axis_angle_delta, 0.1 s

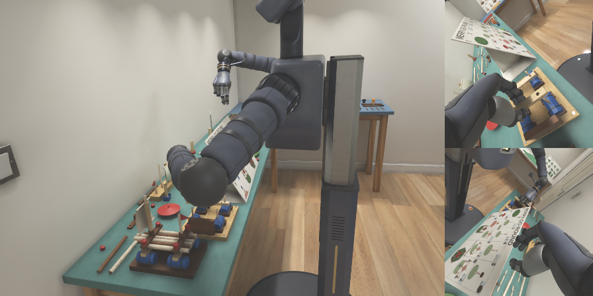R 389 -329 359, 2 0 -100, -15 99 0, 22, tips 15 28 125, 24 65 125, 7 65 125, -10 40 66, -21 39 60. L 319 181 121, 0 0 -100, -1 100 0, 11, tips 15 -33 125, 24 -59 125, 6 -58 125, -10 -43 56, -22 -42 51. Base. Camera -65 1000 620, 33 -88 -33, -94 -32 -7

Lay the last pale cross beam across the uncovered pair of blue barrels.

right position: 0.0 0.0 0.0; gripper: 2.1; thumb: 0.0 0.0 0.0; index: 0.0 -0.1 0.0; middle: 0.0 -0.1 0.0; ring: 0.0 0.0 0.0; little: 0.0 0.0 0.0
left position: 0.0 0.4 -0.6; rotation: 0.95 0.26 -0.15 0.1; gripper: 0.0; thumb: 0.1 -2.0 -0.7; index: -0.2 0.8 -0.2; middle: -0.1 1.1 -0.6; ring: 0.0 0.1 0.0; little: 0.1 0.1 0.1
base: 0.0 0.0 0.0
